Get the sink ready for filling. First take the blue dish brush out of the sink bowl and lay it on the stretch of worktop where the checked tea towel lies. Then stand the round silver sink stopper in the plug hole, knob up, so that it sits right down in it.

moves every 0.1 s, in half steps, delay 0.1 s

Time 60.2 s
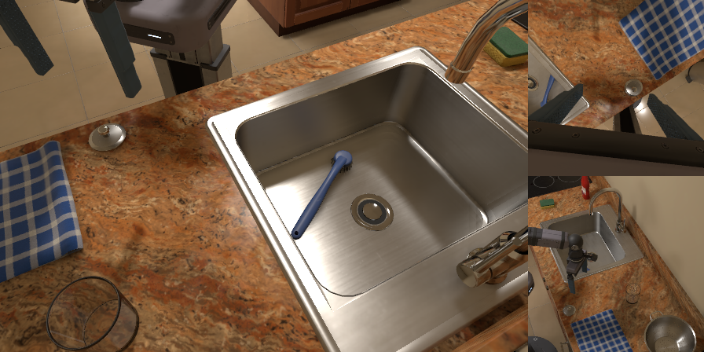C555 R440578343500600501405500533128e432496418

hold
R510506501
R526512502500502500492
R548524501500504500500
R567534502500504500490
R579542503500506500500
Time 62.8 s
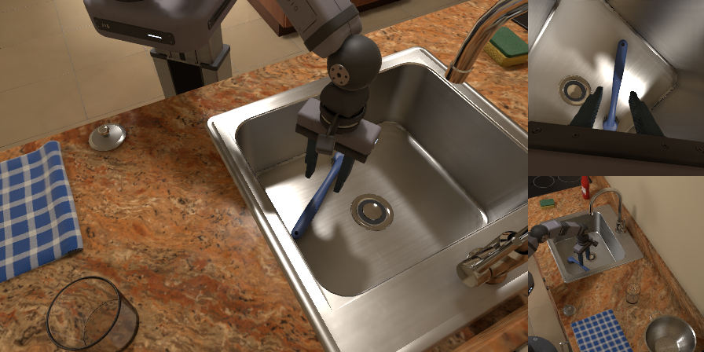C555 R529648348500600500416500555052e480538392

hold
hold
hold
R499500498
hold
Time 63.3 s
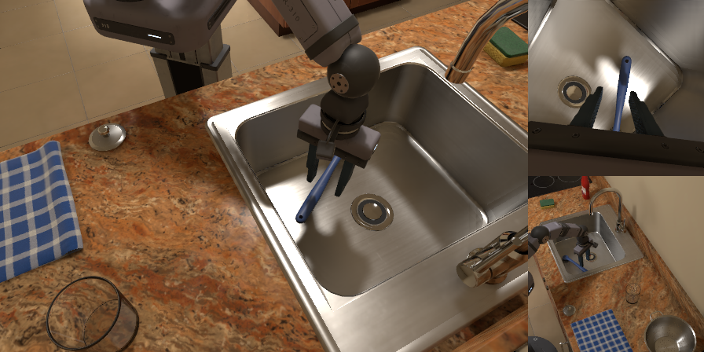C555 R529649348500600500417500555052e481539392

hold
hold
R504500516
R508502532
R511506549
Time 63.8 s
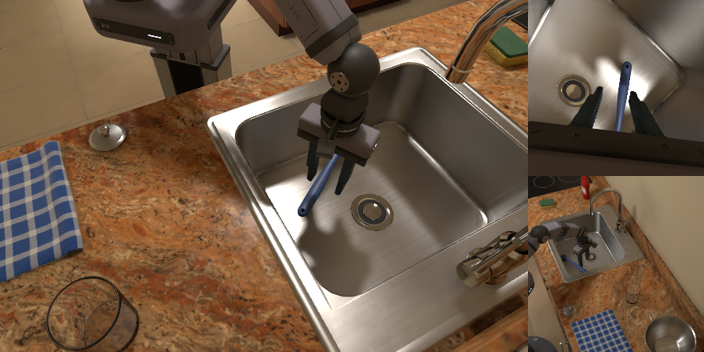C555 R530649350500600500417500555052e481539393

R510508556500498500500
R511510549
R507510535
R503506519
R500502504
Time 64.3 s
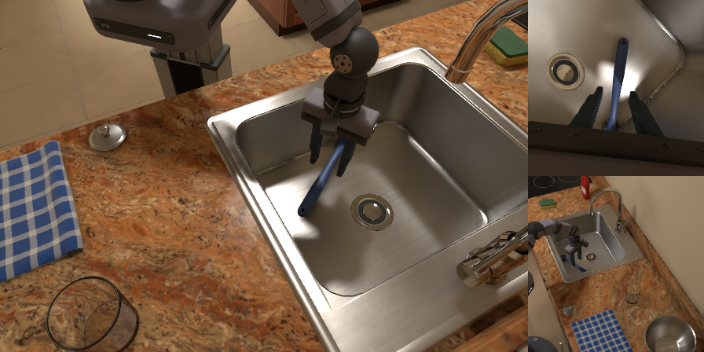C555 R532652362500600500416500554052e483534399

hold
hold
R500512500
R500526500
R500538500
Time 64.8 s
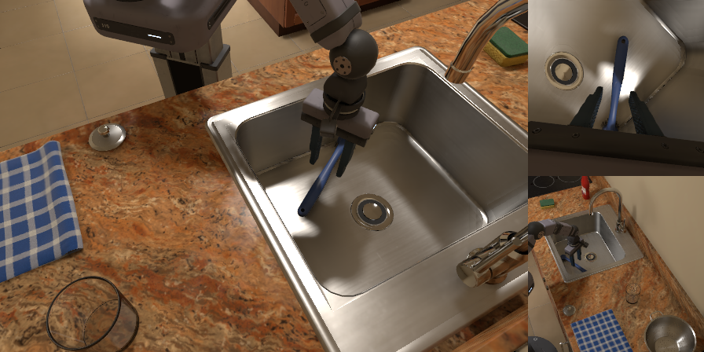C555 R532654362500600500416500554052e484535399

R500544500
R500542500
R499534498
R499522498
R500512500
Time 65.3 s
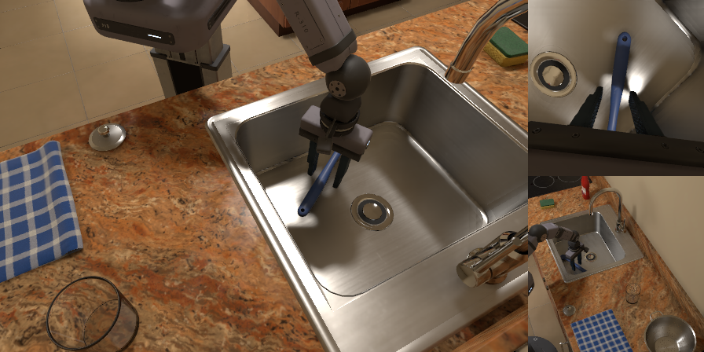C555 R532665362500600500416500554052e486543396

hold
hold
R500500500500500500460
R500500500500500500460
R500500500500500500466
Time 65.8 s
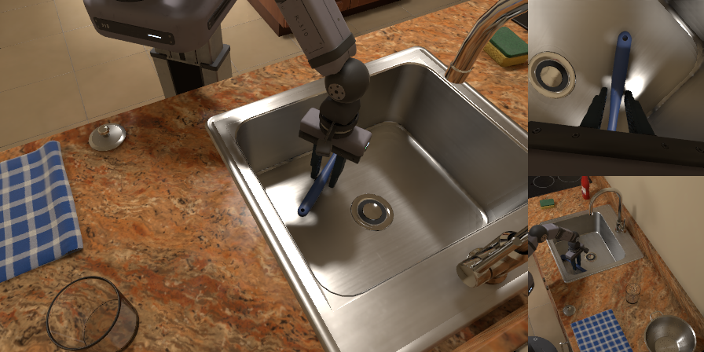C555 R532665362500600500416500554021e486543396

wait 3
R500486500
R500468500500498500500
R497444499500494500500
R495422498500490500500
R495406496501484502500
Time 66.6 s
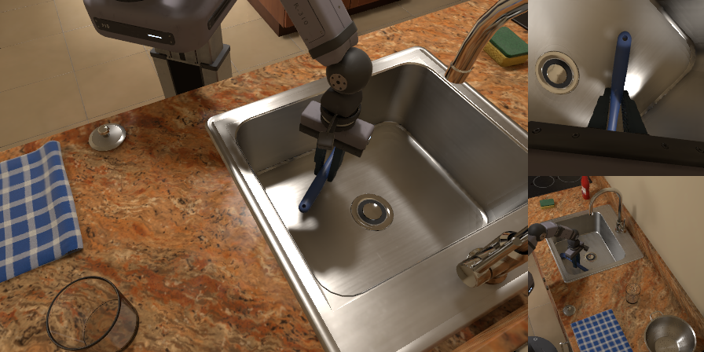C555 R532658362500600500415500553021e485538398

R493400495501480502500
R489398492500478500500
R482398492501476502500
R478400489501476502500
R474402487501476502500
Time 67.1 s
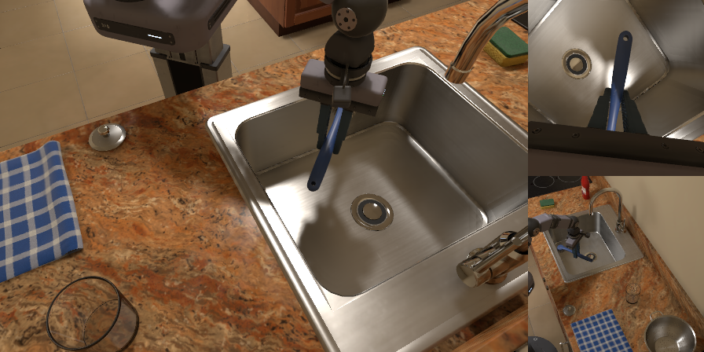C555 R529628359500600499406500534021e475521403

R467406481501474502500
R459410475501474502500
R452418462500476500500
R442430456500478500500
R432448450501478502500
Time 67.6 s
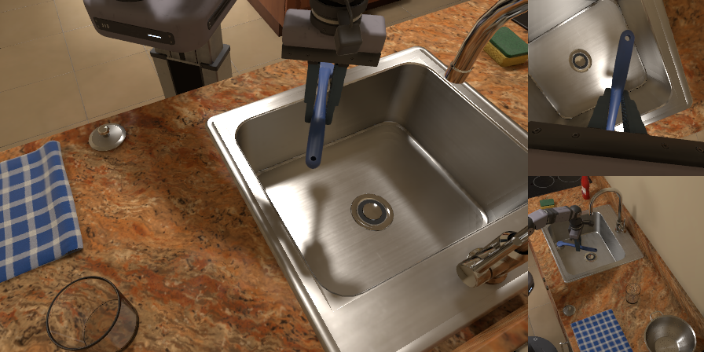C555 R518603351500600500401500511021e464512404

R427464444501476502500
R422484440500476500500
R419498439500478500500
R419510439498478501500
R419520439499476503500
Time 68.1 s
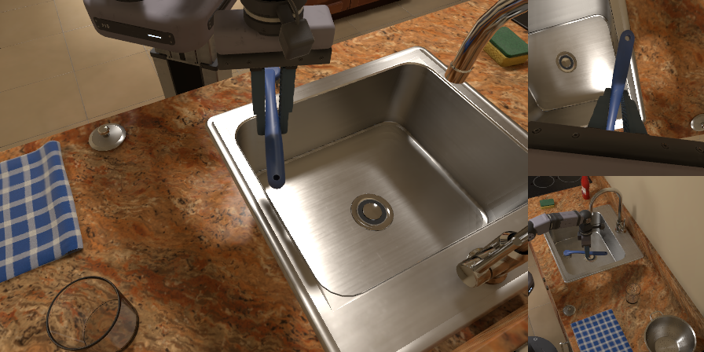C555 R497597335501600501401501489021e455511398

R419528439499476503500
R422534440498476501500
R425544445500476500500
R432552450500478500500
R446560459498480501500
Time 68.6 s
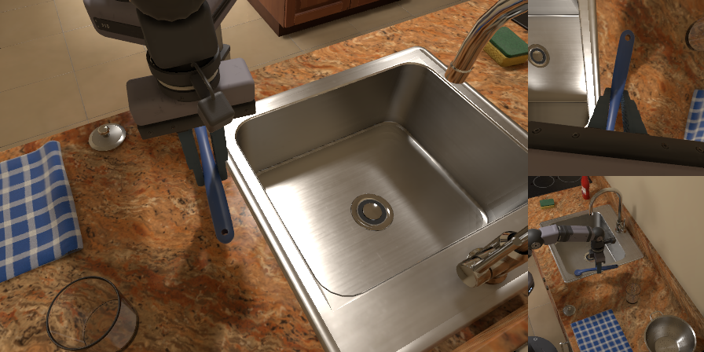C555 R477606321500600501405500468021e450516389

R458562468498482501500
R472554479498488501500
R486542487498494501500
R494528497
R497518499500498500500
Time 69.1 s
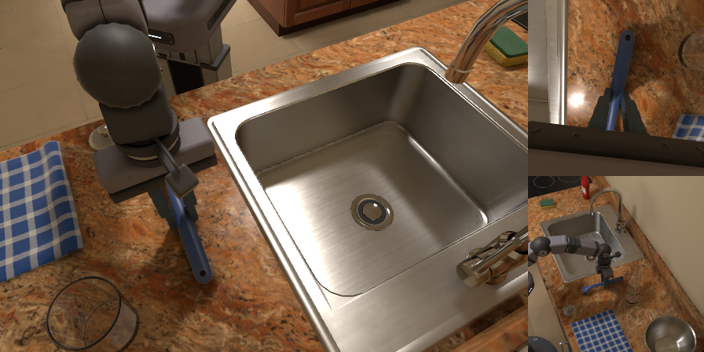C555 R467621313500600500411500455021e447524382

hold
hold
hold
R500500500
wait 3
R500500500500500500524
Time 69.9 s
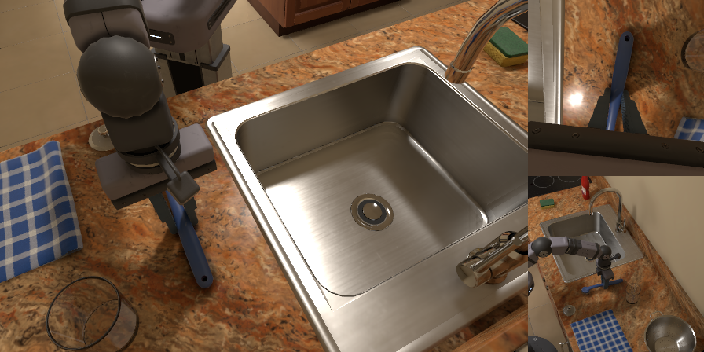C555 R467623313500600500411500455021e447524381

hold
hold
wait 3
R498488501
R497474504
R491454512497498499500
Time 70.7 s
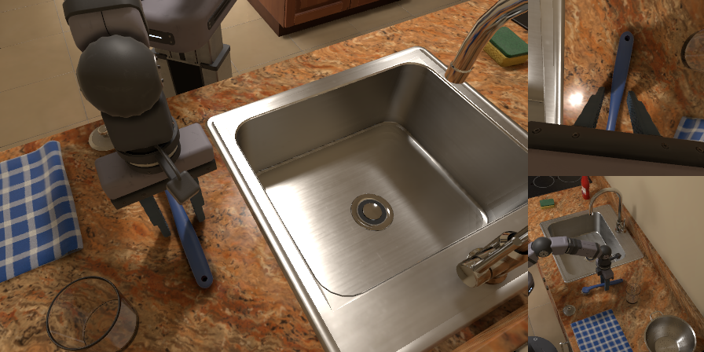C555 R467622313500600500411500454045e447523382

R482440521496496497505
R468434533495494496500
R459440545494492497500
R450452555493492495500
R445466562493492495500
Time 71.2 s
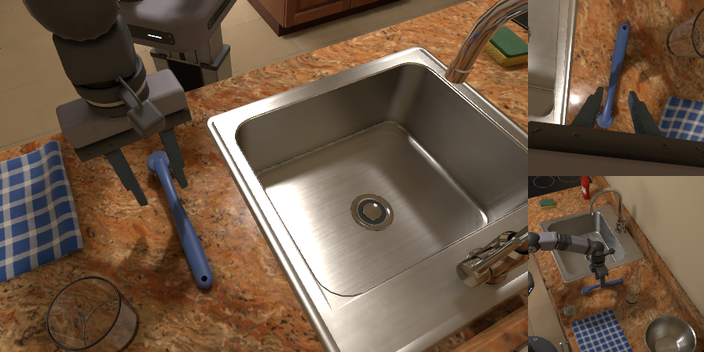C555 R460606320503600496413500451050e441510394

R441480566493490495500
R439488567493490495500
R437496568494490497500
R437500568494490497500
R438504570493492495500
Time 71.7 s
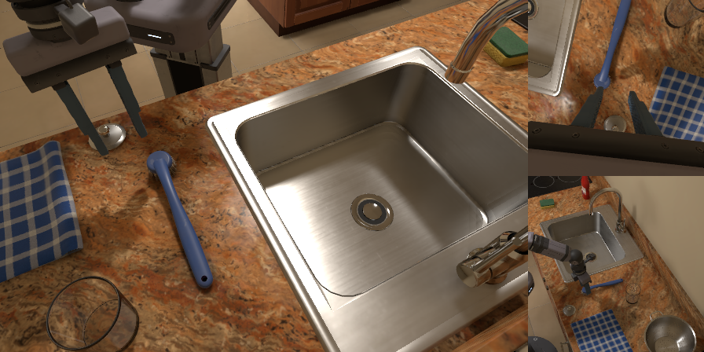C555 R444601338509599488418501443050e432497416

R438508570493492495500
R443516563494490497500
R452522554494490497500
R465524540496494497500
R477520524499496498500
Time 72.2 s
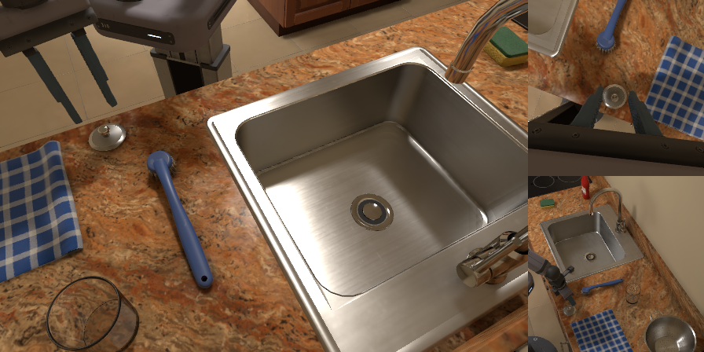C555 R427604357516597481423500436050e429493433

R488512511
hold
hold
hold
R502512499
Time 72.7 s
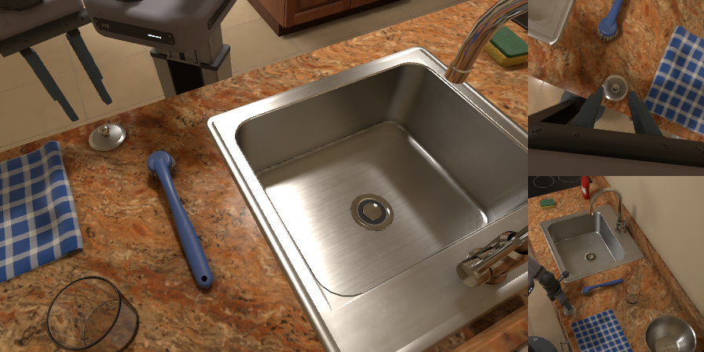C555 R424607359517597481424500435050e429493433

R504526495
R508538493
R508544493
R507540492
R505532493
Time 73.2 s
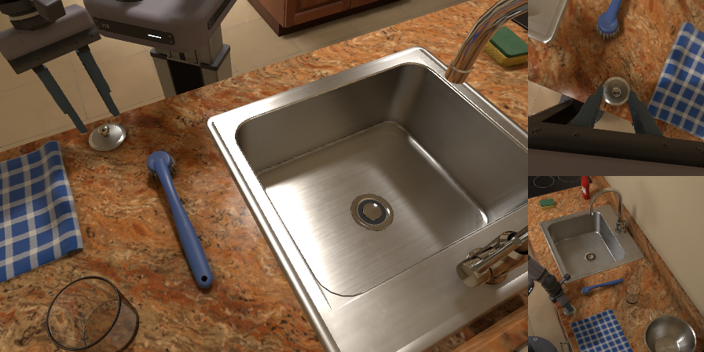C555 R426614358517597481424500435050e427494427

R504522495
R502512499
hold
R500500500
hold
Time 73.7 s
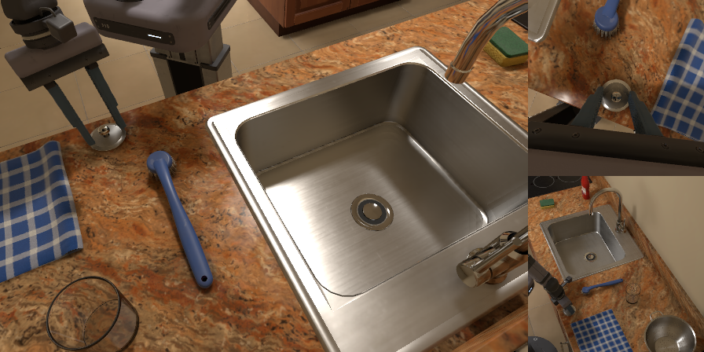C555 R427620357517597481424500435050e426495422

R500500500498500501460
R500500500498500501460
R500500500500500500460
R500500500500500500481
hold
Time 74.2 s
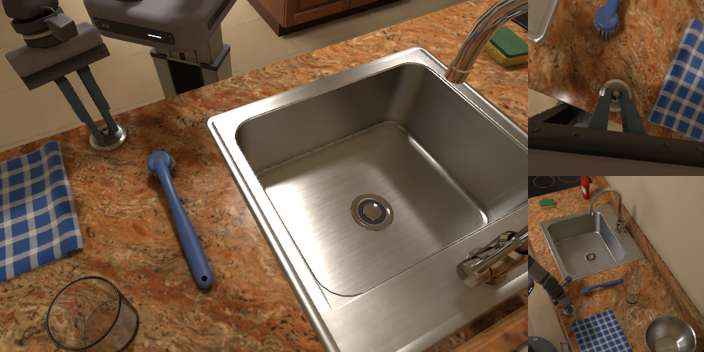C555 R427620357516597480424500435019e426495422

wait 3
R506488499
R517476498
R538464498
R557458496
R579460494
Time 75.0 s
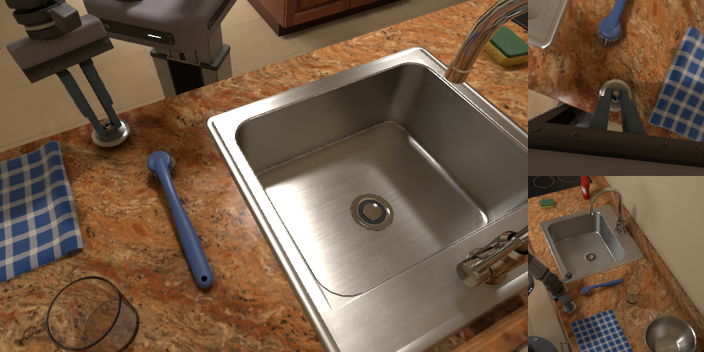C555 R431615356516597480424499435019e428494427

R593468491501498497500
R599478489
R602486490
R604492491
R604496491
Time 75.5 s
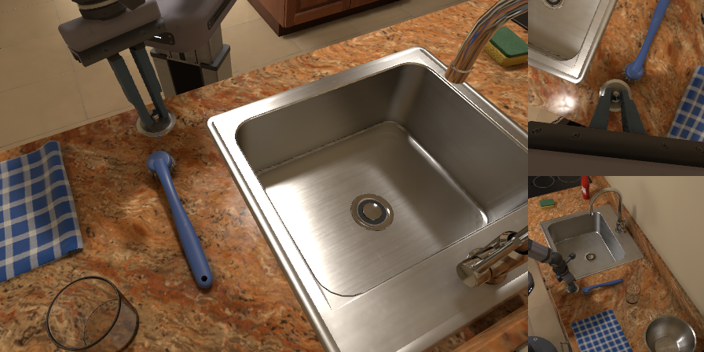C555 R456607354516597481425499434019e432494430

R604498491
R604500491
R604502491
R604502491
R603506489
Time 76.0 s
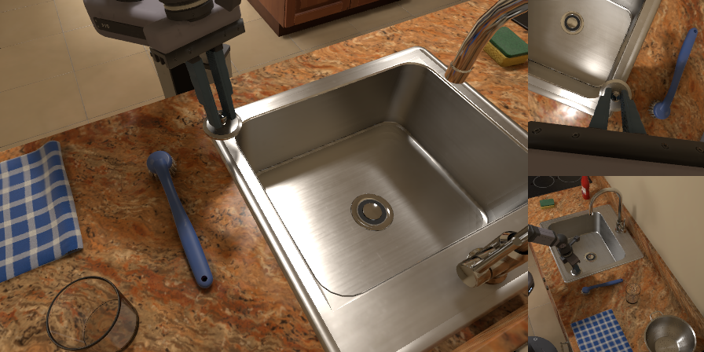C555 R484607352516597481425499434019e441496421

R603510489
R602512490
R601516489
R600522487
R598528488
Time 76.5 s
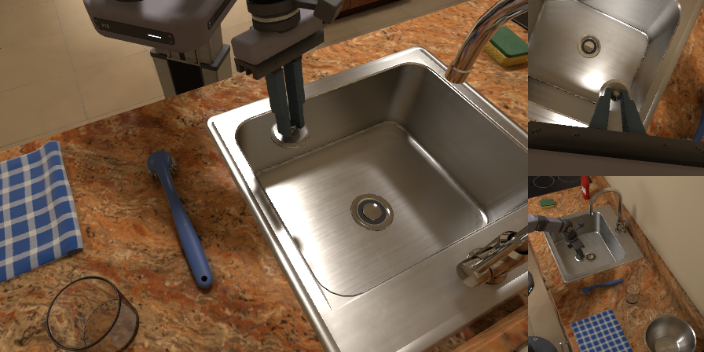C555 R515610349516597481425499434019e459506410

R595536487
R593542486498500496500
R587550484
R580558484
R570568482
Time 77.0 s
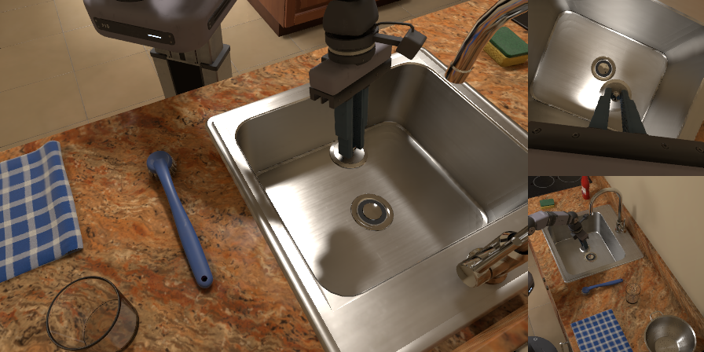C555 R541622345516597481424500434019e477523402

R563576482
R550580484
R540578485
R526564486
R515544490
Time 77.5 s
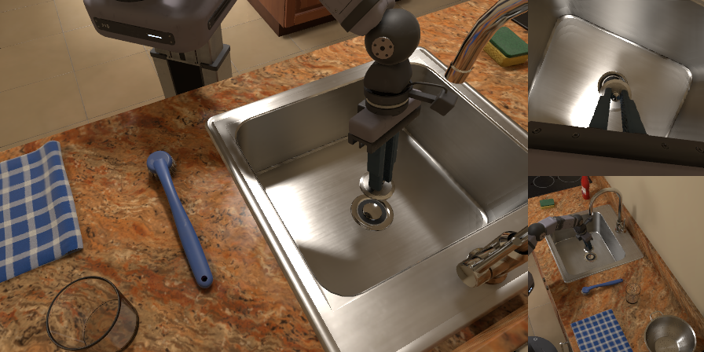C555 R555641342516597481424500434019e486542397

R506522494
hold
hold
hold
hold
R500516500
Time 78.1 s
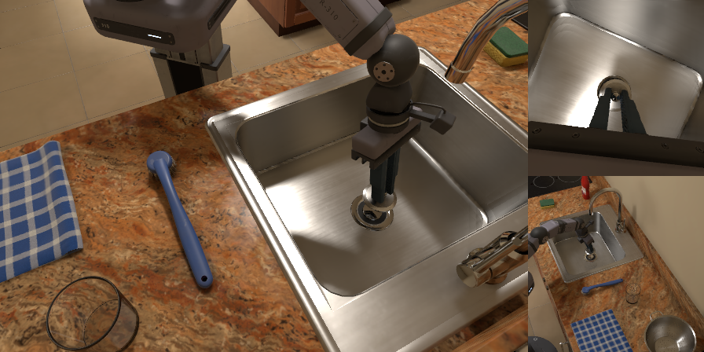C555 R557648340517597480425500434019e488548396

R501534502
R501550502
R501556502
R500550500
R500540500
